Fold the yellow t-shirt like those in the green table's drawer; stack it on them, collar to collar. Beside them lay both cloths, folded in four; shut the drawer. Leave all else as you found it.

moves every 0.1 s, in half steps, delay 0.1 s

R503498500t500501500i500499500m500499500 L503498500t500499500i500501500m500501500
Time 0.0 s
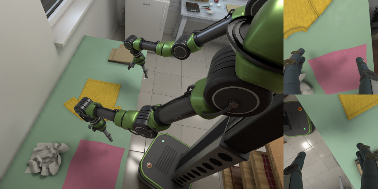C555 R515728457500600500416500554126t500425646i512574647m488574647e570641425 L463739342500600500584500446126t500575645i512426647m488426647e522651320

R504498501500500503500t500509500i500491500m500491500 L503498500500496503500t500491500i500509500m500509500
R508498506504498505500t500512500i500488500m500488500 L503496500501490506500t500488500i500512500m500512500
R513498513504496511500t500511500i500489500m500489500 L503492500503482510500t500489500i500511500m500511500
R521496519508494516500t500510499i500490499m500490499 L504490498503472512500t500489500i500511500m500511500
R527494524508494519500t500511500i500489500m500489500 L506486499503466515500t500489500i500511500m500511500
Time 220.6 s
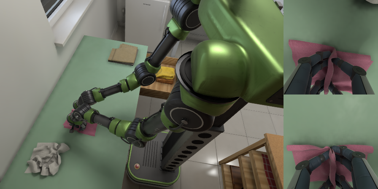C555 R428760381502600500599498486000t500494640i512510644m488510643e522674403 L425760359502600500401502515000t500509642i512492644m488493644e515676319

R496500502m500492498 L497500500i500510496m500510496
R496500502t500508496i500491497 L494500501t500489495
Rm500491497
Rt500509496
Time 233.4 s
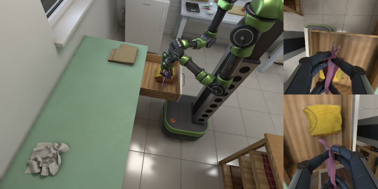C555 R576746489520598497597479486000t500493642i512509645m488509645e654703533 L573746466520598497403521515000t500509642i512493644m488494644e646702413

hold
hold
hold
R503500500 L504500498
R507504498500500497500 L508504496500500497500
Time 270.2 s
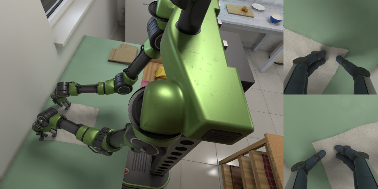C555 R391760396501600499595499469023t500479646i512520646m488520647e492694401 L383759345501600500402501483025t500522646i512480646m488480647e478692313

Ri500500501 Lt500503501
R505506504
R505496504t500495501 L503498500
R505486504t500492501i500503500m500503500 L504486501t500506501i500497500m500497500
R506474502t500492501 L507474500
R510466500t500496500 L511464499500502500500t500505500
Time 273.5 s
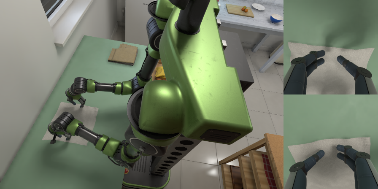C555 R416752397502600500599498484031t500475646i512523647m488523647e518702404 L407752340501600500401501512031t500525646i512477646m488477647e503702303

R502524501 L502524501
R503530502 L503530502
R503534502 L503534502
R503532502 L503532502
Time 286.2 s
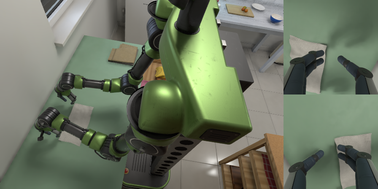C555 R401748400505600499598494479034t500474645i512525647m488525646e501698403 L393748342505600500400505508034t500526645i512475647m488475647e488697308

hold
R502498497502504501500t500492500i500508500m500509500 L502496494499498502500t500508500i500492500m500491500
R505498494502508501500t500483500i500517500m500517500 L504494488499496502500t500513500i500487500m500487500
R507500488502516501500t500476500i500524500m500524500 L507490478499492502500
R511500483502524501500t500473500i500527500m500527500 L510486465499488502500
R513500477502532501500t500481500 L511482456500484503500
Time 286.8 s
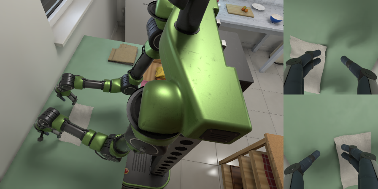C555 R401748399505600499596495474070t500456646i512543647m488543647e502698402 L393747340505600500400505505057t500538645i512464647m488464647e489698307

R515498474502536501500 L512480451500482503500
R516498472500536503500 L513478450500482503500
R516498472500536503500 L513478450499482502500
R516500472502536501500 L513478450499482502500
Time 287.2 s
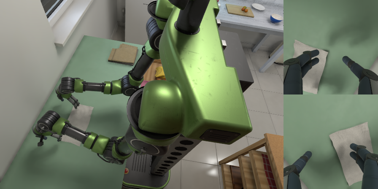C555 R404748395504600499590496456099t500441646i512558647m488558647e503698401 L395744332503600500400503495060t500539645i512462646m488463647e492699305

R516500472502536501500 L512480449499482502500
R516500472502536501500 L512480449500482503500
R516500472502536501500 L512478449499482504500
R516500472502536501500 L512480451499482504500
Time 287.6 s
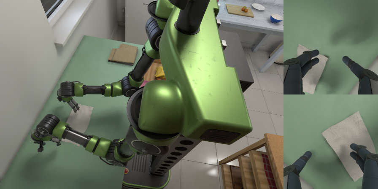C555 R406748391503600499579497439100t500441646i512558647m488558647e503698399 L396741324502600501401502486060t500539645i512462646m488463647e495700302

R516500472502536501500 L513482457499484502500
R516500472502536501500 L511484463499486502500
R515500471502536501500 L508486470499490502500
R515500471502536501500 L506490479499492502500
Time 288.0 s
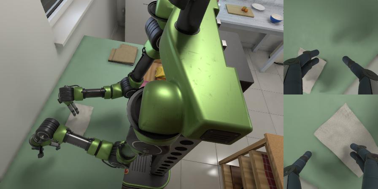C555 R408748386502600499566498424100t500441646i512558647m488558647e502698396 L398738317500600500403501477060t500539645i512462646m488463647e497701301

R518498471502536501500
R519500472502538501500 L502498497500498500500
R519500472502536501500
R518500471502536501500
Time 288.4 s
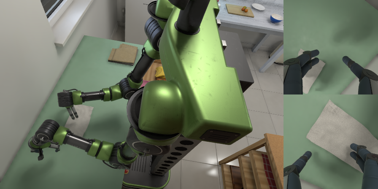C555 R411748381501600500549499413100t500441646i512558647m488558647e501697394 L398737315500600500403500474060t500539645i512462646m488463647e498701301

R518502471502536501500
R519506469500536500500
R521510466500536500500 L503498500
R522514464500536500500
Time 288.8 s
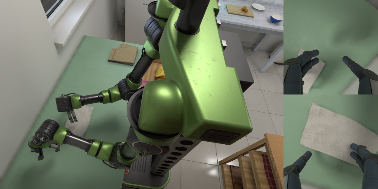C555 R413749377500600500531500405100t500441646i512558647m488558647e499696391 L398737315500600500403500474060t500539645i512462646m488463647e497701301

R524516463500536500500
R522518464500536500500
R521520466500536500500
R518526473498534499500
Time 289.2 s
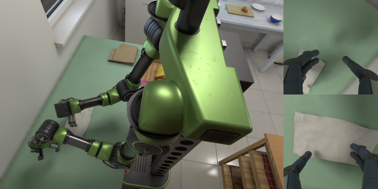C555 R417752371500600500511500401100t500441646i512558647m488558647e497695389 L398737315500600500403500474060t500539645i512462646m488463647e498701300

R512534481497526500500
R507538490497516500500
R505540496500508500500
R504532498
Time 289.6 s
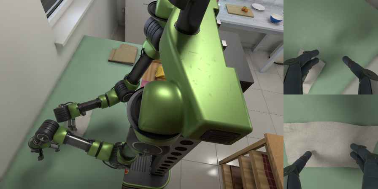C555 R418757368500600500497500400100t500441646i512558647m488558647e495694387 L398737315500600500403500474060t500539645i512462646m488463647e498701300

hold
hold
R503506502500500500500
hold
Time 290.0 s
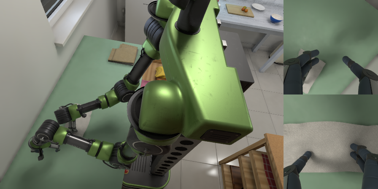C555 R418760367500600499496499400100t500441646i512558647m488558647e495694387 L399737315500600500403500475060t500539645i512462646m488463647e498701301

hold
R504506501500494500500
R507506500500486500500
R508506499500474500500i500501500
R510506500501464498500t500501500
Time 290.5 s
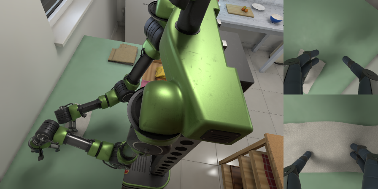C555 R418760367500600499500499400101t500440646i512558647m488558647e496694388 L398737315500600500403500474060t500539645i512462646m488463647e498701301

R512506501501456498500
R513506500500454500500i500499500
R513504500500452500500m500499500
R514504498502452501500
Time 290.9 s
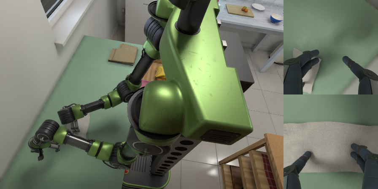C555 R420760367500600499521499402102t500440645i512559646m488559646e501696389 L398737315500600500403500474060t500539645i512462646m488463647e498701301

R513504500502452501500
R513504500500452500500i500499500
R513504500500452500500t500502500
R513504500500452500500i500498500
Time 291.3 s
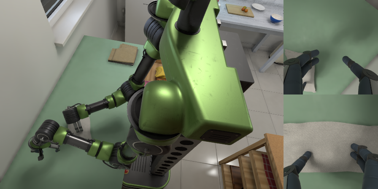C555 R421760367500600499545499411101t500440645i512559646m488558646e506698391 L398737315500600500403500474060t500539645i512462646m488463647e498701301

R513504500500454500500
R513504500500454500500
R513504500502454501500m500499501
R513504500502452501500i500499501
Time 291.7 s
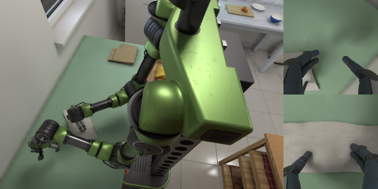C555 R422760366501600499566499425100t500441645i512558646m488558646e511700394 L398737315500600500403500474060t500539645i512462646m488463647e498701301

R513504500500452500500t500500501
R513506500500452500500i500500501
R513504500502454501500
R513506500502454501500
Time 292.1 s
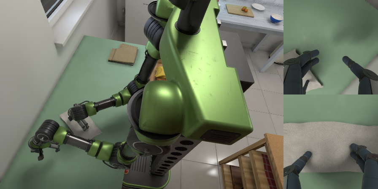C555 R424760366501600499582499443100t500440646i512558647m488558647e515701396 L398737315500600500403500474060t500539645i512462646m488463647e497701301

R512506501502454501500
R513506503500452500500
R514506501500452500500t500504500i500497500m500497500
R514506501502454501500t500508501i500494501m500494501
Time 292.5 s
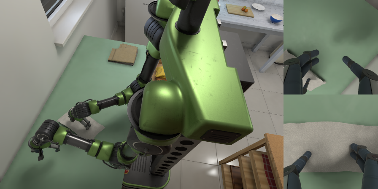C555 R425760366501600500594499465101t500440646i512558647m488558647e519702399 L398737315500600500403500474060t500539645i512462646m488463647e497701301

R513506500502456501500t500510501i500492501m500493501
R512506501502460501500
R509506502500468500500t500504500i500496500m500497500
R508508503500476500500t500501500
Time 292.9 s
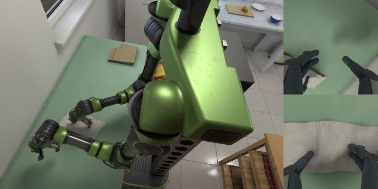C555 R427760365501600500599499487088t500448646i512553647m488553647e522702400 L399737315500600500403500474060t500539645i512462646m488463647e497701301

hold
Rm500499500
hold
Rt500500499
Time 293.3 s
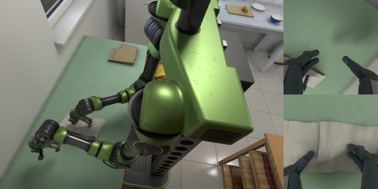C555 R427760365501600500600499495087t500448646i512552647m488552647e523703401 L398737315500600500403500474060t500539645i512462646m488463647e497701301

hold
Rt500499500
R505506504502498501500t500501500i500499500m500499500
R505506504502494501500 L505500504t500503500i500497500m500496500
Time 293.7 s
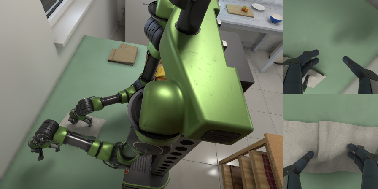C555 R427760365501600500600499495087t500448645i512552647m488551647e522703401 L398737315500600500403500474060t500539645i512462646m488463647e497701301

R504504501502488501500 L508500509500502500500
R503504502502486501500t500499500m500501500 L515504517500506500500i500497500m500497500
R503504502502484501500t500496500i500503500m500504500 L522506524500508500500
R503502502500486500500t500492500i500507500m500508500 L527508531500510500500
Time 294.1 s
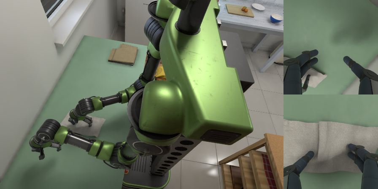C555 R427760365501600500600499501088t500447645i512552647m488552647e523703401 L400738317500600500403500477065t500542645i512460646m488459647e499701301

Rt500492500i500508500m500508500 L530506533500510500500
R503500502t500493500i500507500m500508500 L530508533500510500500
Rt500495500i500505500 L530508533500512500500
R503498502t500496500i500504500 L529510535500512500500
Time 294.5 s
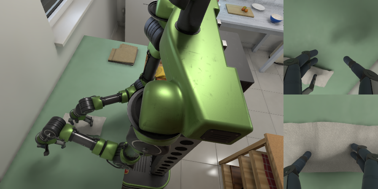C555 R427760365501600500600499505104t500439645i512560647m488560647e523703401 L405739322500600500402500482065t500542645i512459646m488459647e503702301

R502496501i500501500m500500499 L529510535500512500500
R502486501502502501500t500499500m500499500 L529510535501510498500
R502474501t500507501i500495501m500496501 L529510535501510498500
R502468501500504500500t500515502i500490502m500491502 L529510535500510500500
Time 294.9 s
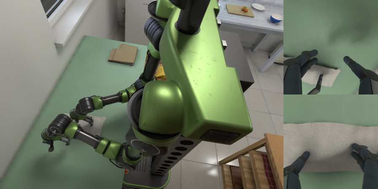C555 R427758366501600500600499504106t500438646i512561647m488560647e524703401 L409741328501600500401501488065t500542645i512459646m488459647e505702300

R502474504500504500500t500523502i500484502m500484502 L529510535500512500500
R501480508500506500500t500500499i500500499m500499499 L529510535500512500500
R502482514500506500500t500501498i500496498m500495498 L528510536500512500500
R504482518500508500500t500504498i500494498m500493498 L526510535500510500500
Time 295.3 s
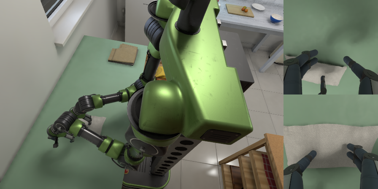C555 R427755367501600500600499502086t500449646i512553648m488552647e524703401 L413743333501600500400501495065t500542645i512459646m488459647e508703300

R503482520500508500500i500491499m500490499 L526510535500510500500
R503482520500508500500t500503500i500498500m500497500 L526512535501510498500
R503484520501508498500t500512499i500490500m500490500 L525512537501510498500
R503484520501508498500t500502500i500499500m500498500 L522514537501510498500
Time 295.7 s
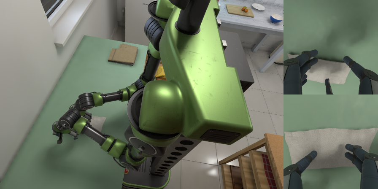C555 R427752370501600500600499497070t500457646i512545647m488543646e524703402 L417745339501600500400501500065t500542645i512459646m488459647e510703300

R501486518500508500500t500511499i500492500m500492500 L521514539500510500500
R503488520500508500500t500497500i500499500m500501500 L519514537500510500500
R503492520500508500500 L521514539500510500500
R504496518500508500500i500501500 L519514537500510500500
